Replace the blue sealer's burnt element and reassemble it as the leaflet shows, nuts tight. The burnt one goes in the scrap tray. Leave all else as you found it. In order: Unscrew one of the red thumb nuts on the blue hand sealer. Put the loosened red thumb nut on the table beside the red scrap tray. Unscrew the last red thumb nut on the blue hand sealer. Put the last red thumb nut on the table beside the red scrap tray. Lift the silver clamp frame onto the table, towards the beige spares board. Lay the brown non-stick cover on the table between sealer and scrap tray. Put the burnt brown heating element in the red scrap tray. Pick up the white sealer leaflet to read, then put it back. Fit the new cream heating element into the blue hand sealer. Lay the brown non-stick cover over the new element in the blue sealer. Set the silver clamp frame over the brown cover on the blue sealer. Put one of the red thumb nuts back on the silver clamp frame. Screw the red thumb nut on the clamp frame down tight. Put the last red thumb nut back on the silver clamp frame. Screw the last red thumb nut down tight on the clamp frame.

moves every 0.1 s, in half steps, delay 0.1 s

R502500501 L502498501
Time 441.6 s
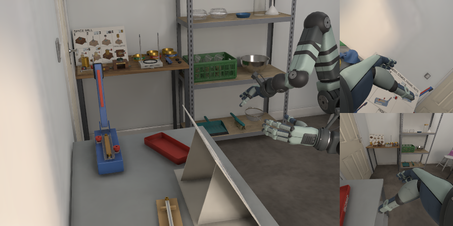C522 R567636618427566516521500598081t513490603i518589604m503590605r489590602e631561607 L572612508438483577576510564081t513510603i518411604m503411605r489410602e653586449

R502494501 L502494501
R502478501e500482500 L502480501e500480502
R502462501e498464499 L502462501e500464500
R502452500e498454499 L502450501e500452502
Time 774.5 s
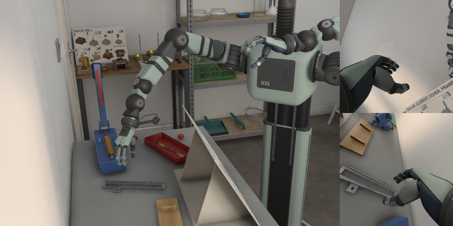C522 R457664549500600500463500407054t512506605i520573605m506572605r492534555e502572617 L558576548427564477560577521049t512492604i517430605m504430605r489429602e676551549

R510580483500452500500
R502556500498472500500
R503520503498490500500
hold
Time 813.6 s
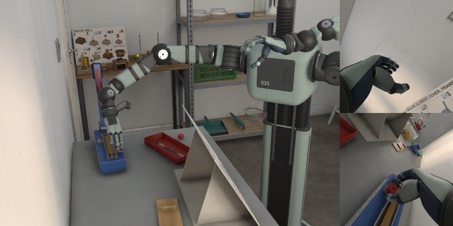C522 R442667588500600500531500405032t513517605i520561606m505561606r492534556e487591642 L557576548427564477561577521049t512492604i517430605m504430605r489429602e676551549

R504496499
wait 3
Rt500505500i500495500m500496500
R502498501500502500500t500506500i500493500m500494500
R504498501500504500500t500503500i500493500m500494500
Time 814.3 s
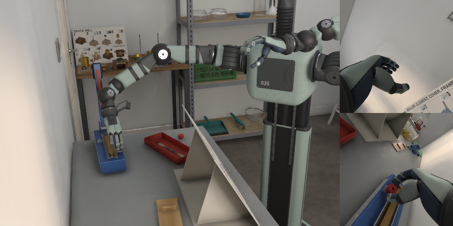C522 R442667587500600500531500405030t513518605i520560606m505560606r492534556e487591642 L557576548427564477561577521049t512492604i517430605m504430605r489429602e676551549

R504498499500506500500t500503499i500498499m500499499
R506498499500518500500t501510497i500497498m500498498r500500499
R504498499500534500500t502517495i499494497m500495497r500500497
R504496499500558500500t502515497i499495499m500496499
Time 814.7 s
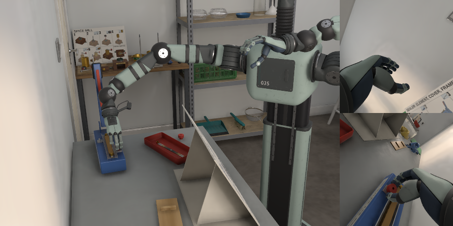C522 R442667587500600500524500403022t512520604i520554605m505556605r492534555e488589642 L557576548427564477561577521049t512492604i517430605m504430605r489429602e676551549

R505496497500578500500t502515496i499494499m500496499r500500498e519426504
R506496499500594502500t503518495i499493498m500496499r500500498
R504496499500600502500t504520494i499492498m500495498r500500498
R502496500500598502500t505522493i499492497m499493497r500500498
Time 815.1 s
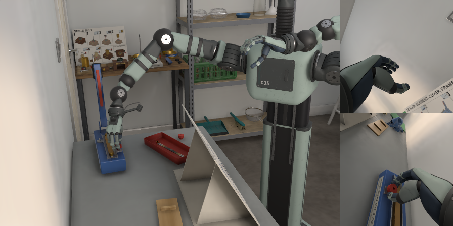C522 R442667588500600500472500404019t510522604i519553605m505554604r492534552e491574643 L557576548427564477561577521049t512492604i517430605m504430605r489429602e676551549

R501496498500592500500r500500498
R501496498500586500500t506523493i499489497m499491497r500500498
R501496498500582502500m500491497r500500498
R502496500502582501500
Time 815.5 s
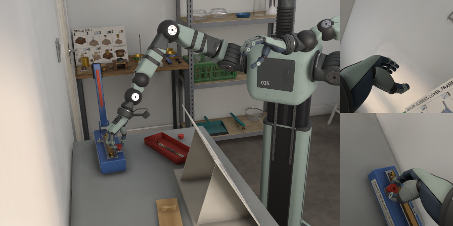C522 R442667588500600500418500442018t510523604i520553605m504554604r492534550e496567637 L557576548427564477561577521049t512492604i517430605m504430605r489429602e676551549

R504496499500584500500
R502498500500592502500t505519494i498492497m500493497r500501499
R502496500500598502500t505515496i498493498m500494498
R504496499502594501500t505513496i498494498m500496498
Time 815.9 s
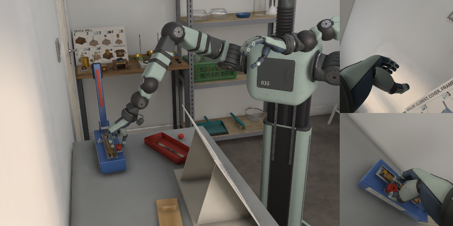C522 R442667588500600500400500500018t511523604i521553605m505554604r492534548e500568623 L557576548427564477561577521049t512492604i517430605m504430605r489429602e676551549

R504498499500584502500t505512497r500501499
R502498500500572502500t504511497m500496498
R502496501500560502500t504515496i499492497m500494498
R504496501500536500500t504520494i498489497m500492497
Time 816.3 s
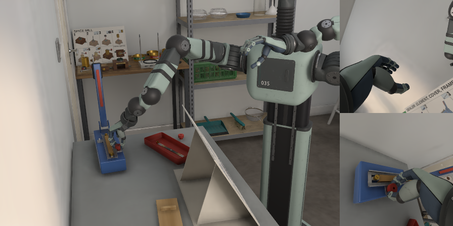C522 R443667588500600500418500557019t512522604i520554605m505554604r492536547e504579610 L557576548427564477561577521049t512492604i517430605m504430605r489429602e676551549

R504498501500514500500t505522492i498488496m500490496
Rt504519493i498488496m500491496r500501500
Rt504516495i499489496m500492497
Rt503513497i499491497m500494498
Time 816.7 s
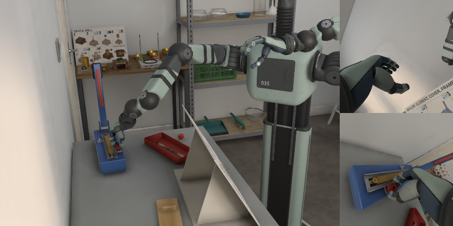C522 R443667588500600500428500570018t513524604i520554606m505554605r492536547e506584606 L557576548427564477561577521049t512492604i517430605m504430605r489429602e676551549

Rt503514496
Rt501507498i499495499m500497499
R502498500500498500500t500501500i499500500m500499500
R502498500500488500500t500499500m500501500
R502498500498474500500i500501500
R502498501498458500500t501500500
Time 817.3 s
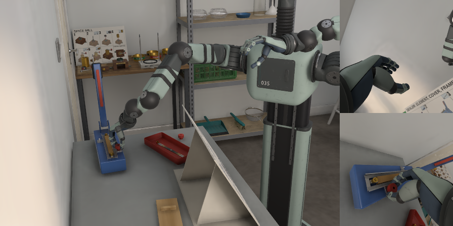C522 R443667587500600500424499565022t512521605i520556606m505556605r492537547e505583607 L558576548427564477560577521049t512492604i517430605m504430605r489429602e676551549

R502498500500442498500t500499500i500501500m500501500
R502498500500428498500t500495499i500505499m500504499
R500498502500414498500t500496500i500506500m500506500r500499504
R502498501498408500500i500504500m500505500
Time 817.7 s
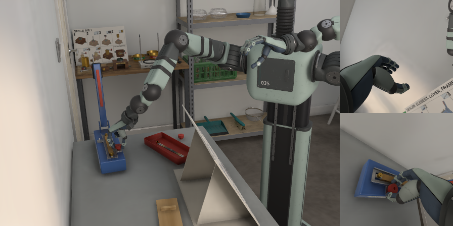C522 R442667587500600500403500525028t513519604i520559605m505559605r492536547e503573615 L558576548427564477560577521049t512492604i517430605m504430605r489429602e676551549

R502498501498408500500m500501500r500499504
R502498501498412500500r500499504
R500498502498418499500m500499500r500499504
R500498502500422498500r500499503
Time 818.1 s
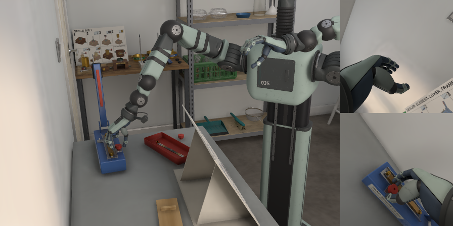C522 R442667587500600500408500460032t513517605i520562605m505562605r492535553e498566630 L558576548427564477560577521049t512492604i517430605m504430605r489429602e676551549

R500498502500420500500r500499502
R502498501498414500500
R502498501498408500500
R502500501500402500500
